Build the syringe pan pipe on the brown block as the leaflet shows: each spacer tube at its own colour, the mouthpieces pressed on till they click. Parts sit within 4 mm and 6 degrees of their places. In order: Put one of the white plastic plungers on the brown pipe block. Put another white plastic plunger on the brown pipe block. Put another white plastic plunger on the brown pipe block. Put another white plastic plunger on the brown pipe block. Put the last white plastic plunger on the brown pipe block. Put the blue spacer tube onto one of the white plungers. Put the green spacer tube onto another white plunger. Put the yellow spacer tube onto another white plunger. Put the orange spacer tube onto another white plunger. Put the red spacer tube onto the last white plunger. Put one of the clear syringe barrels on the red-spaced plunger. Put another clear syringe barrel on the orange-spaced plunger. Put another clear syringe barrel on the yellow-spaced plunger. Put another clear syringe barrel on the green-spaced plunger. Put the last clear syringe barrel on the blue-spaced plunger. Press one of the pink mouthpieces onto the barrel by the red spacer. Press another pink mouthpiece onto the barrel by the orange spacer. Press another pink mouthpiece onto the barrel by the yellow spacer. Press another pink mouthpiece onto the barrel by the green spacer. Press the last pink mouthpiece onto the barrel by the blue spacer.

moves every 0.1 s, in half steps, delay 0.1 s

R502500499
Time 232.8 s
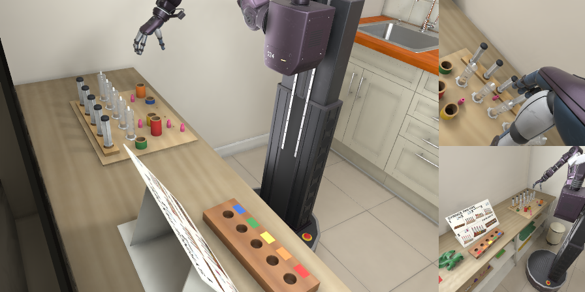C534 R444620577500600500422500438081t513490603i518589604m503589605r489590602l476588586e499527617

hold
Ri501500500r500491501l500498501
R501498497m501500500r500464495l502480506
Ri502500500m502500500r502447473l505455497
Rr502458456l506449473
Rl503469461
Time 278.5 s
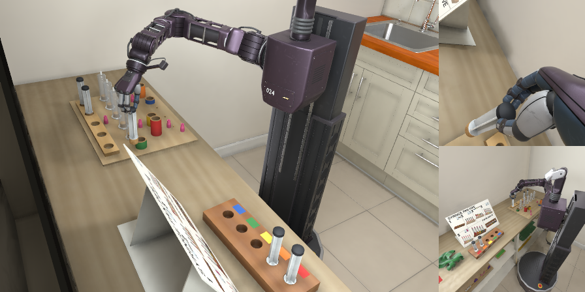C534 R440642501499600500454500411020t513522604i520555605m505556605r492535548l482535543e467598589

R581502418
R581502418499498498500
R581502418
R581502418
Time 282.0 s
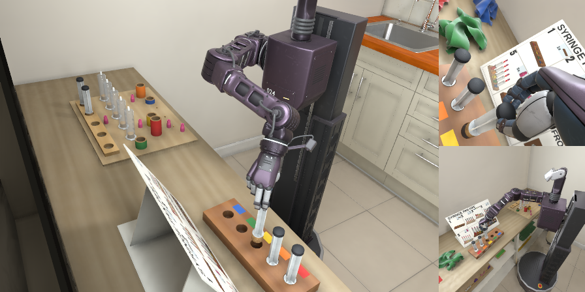C534 R534646407500600500457500410020t513522604i520555605m505556605r491535547l482535543e505596484

hold
R503508503499498498500
R504516505497494497500e485518505
R501520504e485526505
R501518502e491530503
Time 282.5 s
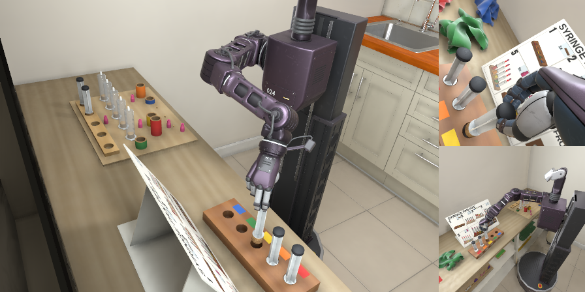C534 R534648407501600499459500409020t513522604i520555605m505556605r491535547l482535543e504597485

R501516502e496518501
R503514501
hold
hold
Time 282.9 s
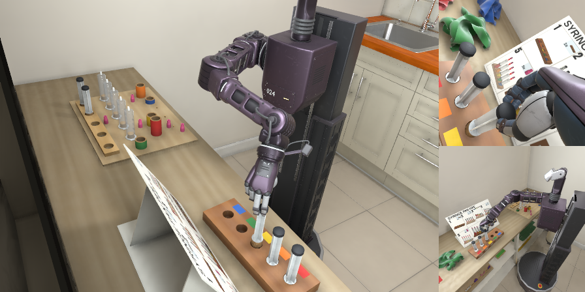C534 R534652407501600499460499408020t513522604i520555605m505556605r491535547l482535543e503601485

hold
R501510502
R501520502
R501524502
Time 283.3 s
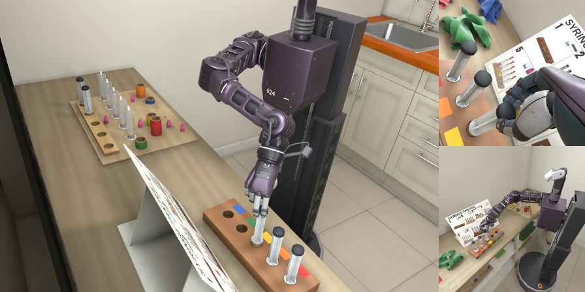C534 R534653407501600499460499408020t513522604i520555605m505556605r491535547l482535543e503602485

R503520501e498522501
R503512501
hold
hold
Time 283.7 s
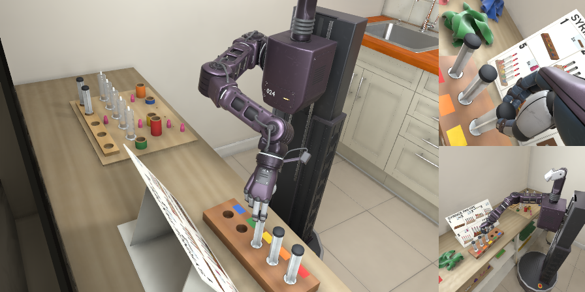C534 R534657407501600499460499408020t513522604i520555605m505556605r491535547l482535543e503606485

Rt500512497i499494498m500494498r500501500
R500498500t500504499i500498499m500498499
R500496500t500499500i500501500m500501500r500499500
R503494501t500497500i500503500m500503500r500499500
R503480501t500495500i500505500m500505500
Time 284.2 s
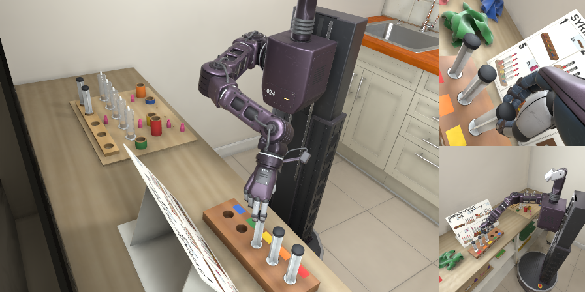C534 R534656407501600499460499408025t513520604i520557605m505557605r492535547l482535543e503606485

R499464504t500492500i500509500m500509500r500500503l500500502
R485450518t500494500i500507500m500507500r500499503l500499503
R468442537t500497500m500503500r500499506l500498505
R448442557500502500500l500499503e433456545
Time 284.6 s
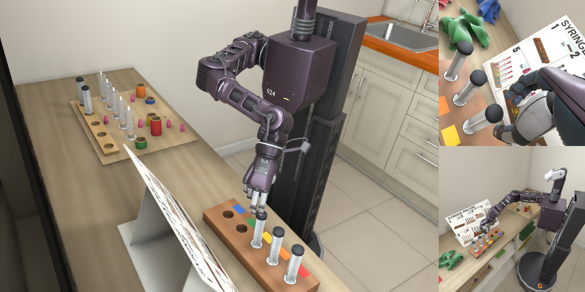C534 R532649409501600498460499408039t513514604i520565605m505565605r492534550l482534545e501602486

R434450570500504500500r500499503e426436560
R427454577500504500500r500500502l500500501e430420571
R428456578502504499500e441414578
R429456580502504499500l501500501e446432581
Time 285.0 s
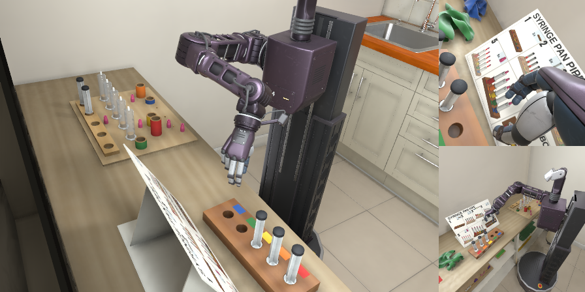C534 R518638423501600497458498409039t513513604i520566605m505565605r492533554l482533548e487590497

R428456578502504499500r500500501l501500501e445456585
R428456578502504499500l500500501
R427456577503504501500l500500501
R429454576503504501500l500500501e467462594
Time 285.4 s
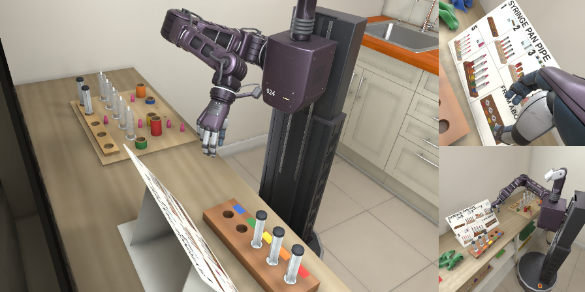C534 R503629439502600498455499411039t513513604i520566605m505565605r492533555l482533549e475580515

R430454578502504499500e474460600
R432454577502504499500e476476600
R429456576503504501500e477494597
R427456575503504501500e481500596
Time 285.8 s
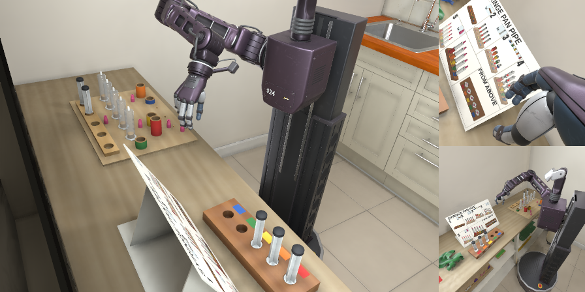C534 R485619457501600498452499412039t513513604i520566605m505565605r492533555l482533550e467573540

R429456574500504500500e486504594
R431456575500504500500
R433456575503504501500e500504585
R439460566503504501500e507496574
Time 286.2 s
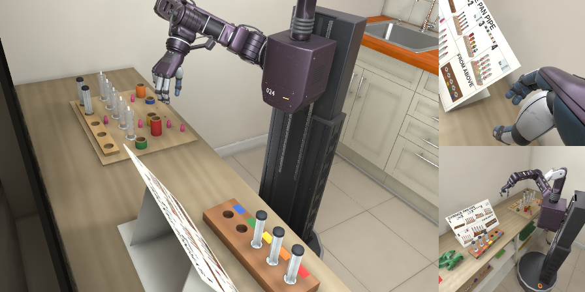C534 R472611471501600498450499413039t513513604i520566605m505565605r492533555l482533550e465574555

R447466555e508500559
R461474541e504506541
R476484528500502500500e503506527
R489492512
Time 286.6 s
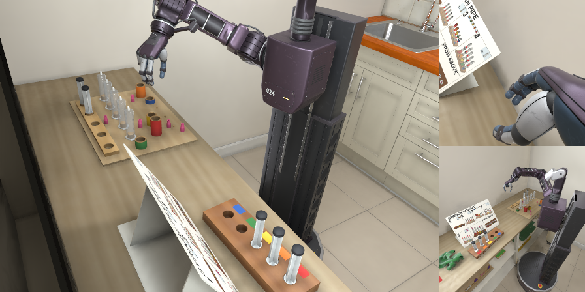C534 R461605482501600498449499414039t513513604i520566605m505565605r492533555l482533550e466575568

hold
hold
hold
hold
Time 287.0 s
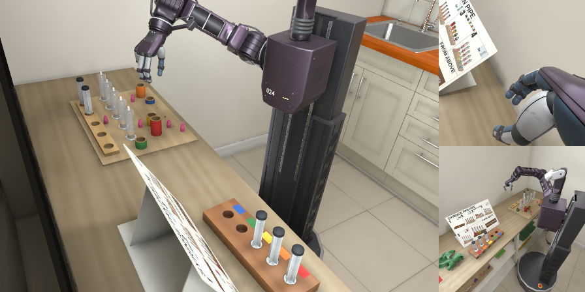C534 R460604483501600498448499414039t513513604i520566605m505565605r492533555l482533550e466575570

hold
R503498497
hold
R504500499
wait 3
